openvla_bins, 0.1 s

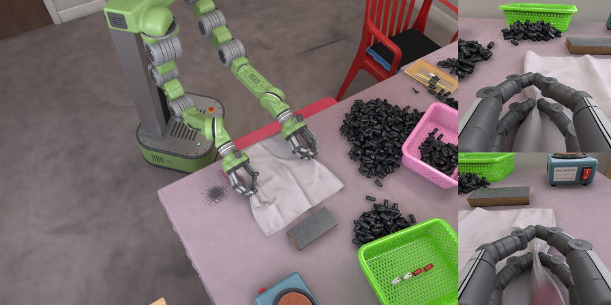R 79 129 1168, 52 85 -14, -84 46 -29, 0, tips 18 -3 146, 18 5 148, -18 8 145, -18 -7 144. L 299 4 1255, 54 82 -19, -83 47 -30, 0, tips 18 3 147, 18 -6 148, -18 -6 148, -18 10 148. Camera 1087, 0 -55 -84

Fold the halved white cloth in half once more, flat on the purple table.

128 127 127 128 128 128 0 128 128 128 128 128 128 128 128 128 128 128 128 128 128 128 128 128 128 0 128 128 128 128 128 128 128 128 128 128 128 128
